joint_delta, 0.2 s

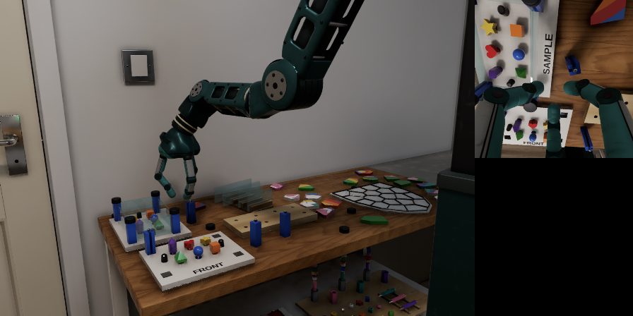R joints -3 23 68 34 -68 121, 548 84 101, -1 0 -100, -56 -83 0, 31, tips 0 -24 152, 21 12 153, -20 12 152. Torso joints 806. Base. Camera -234 516 381, 77 -60 -22, -62 -78 -3

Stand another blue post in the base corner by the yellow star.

R520508475458576592501t500500500i500500500m500500500
